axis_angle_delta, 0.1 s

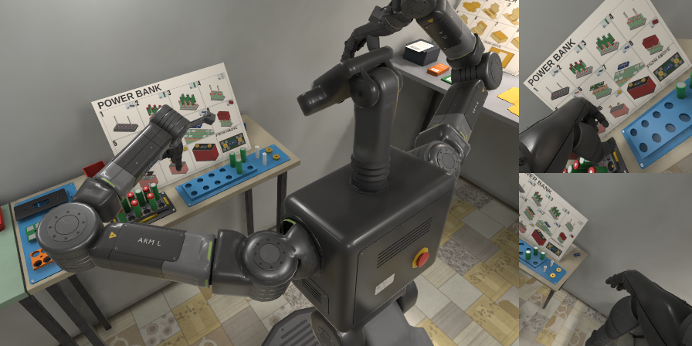R 360 -299 339, 0 0 -100, 100 0 0, 96, tips 15 -12 123, 21 106 124, 4 106 125, -13 107 122, -28 104 102. L 531 201 126, 0 0 -100, -100 8 0, 12, tips 15 -28 124, 15 -66 125, 7 -44 71, -10 -41 63, -22 -40 56. Base. Camera -220 412 761, 62 -40 -67, -56 -83 -2

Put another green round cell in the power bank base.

right position: 0.0 0.0 0.0; rotation: 0.89 0.36 -0.26 0.1
left position: -0.9 -6.0 -0.8; rotation: 0.00 0.01 -1.00 5.5; gripper: 1.2; thumb: 0.0 0.1 0.0; index: 0.0 0.0 0.0; middle: -0.1 0.0 0.2; ring: 0.0 0.0 0.2; little: 0.0 0.0 0.1
base: 0.0 0.0 0.0
